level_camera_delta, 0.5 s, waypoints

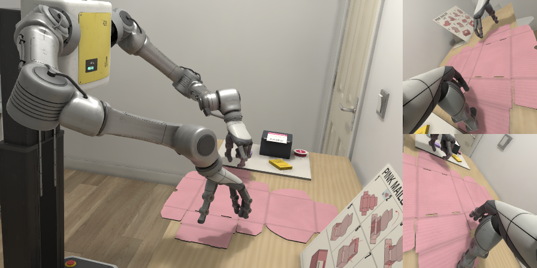R 94 509 963, -2 100 -4, 85 4 52, 104, tips 9 -10 133, 25 113 135, 7 112 136, -11 113 131. L 160 514 1342, -1 100 -1, -48 1 88, 27, tips 15 -20 122, 17 -81 124, 7 -47 80, -11 -44 71. Base. Camera 559, 3 30 95, 100 -9 0

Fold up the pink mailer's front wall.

R517496618495432485500t500501500i500500500m500500500r500501500 L359493418461512480501t500500500i500500501m500500500r501500500 B500500500
